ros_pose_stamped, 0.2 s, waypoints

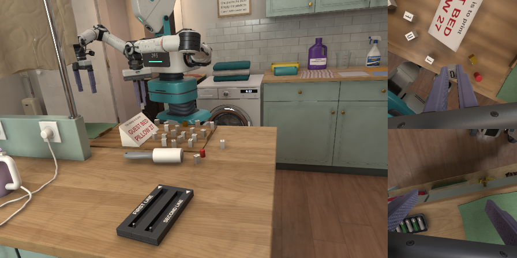R 374 -343 173, 0 0 -100, 0 100 0, 128. L 350 81 130, 0 0 -100, 84 -55 0, 15. Base. Camera 1181 1081 433, -72 -60 -34, -61 79 -8
right_pose: {position: {x: 0.3741, y: -0.3434, z: 0.1733}, orientation: {x: 0.000, y: -1.000, z: 0.000, w: 0.000}}
right_gripper: {position: 0.1280}
left_pose: {position: {x: 0.3504, y: 0.0812, z: 0.1298}, orientation: {x: 0.880, y: 0.475, z: 0.001, w: 0.000}}
left_gripper: {position: 0.0148}
base: {forward: 0.0000, left: 0.0000, turn_left: 0.000}

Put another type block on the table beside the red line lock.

right_pose: {position: {x: 0.3738, y: -0.3435, z: 0.1735}, orientation: {x: 0.000, y: -1.000, z: 0.000, w: 0.000}}
left_pose: {position: {x: 0.3531, y: 0.0914, z: 0.1368}, orientation: {x: 0.876, y: 0.482, z: 0.001, w: 0.000}}
left_gripper: {position: 0.0005}
base: {forward: -0.0001, left: -0.0001, turn_left: 0.000}
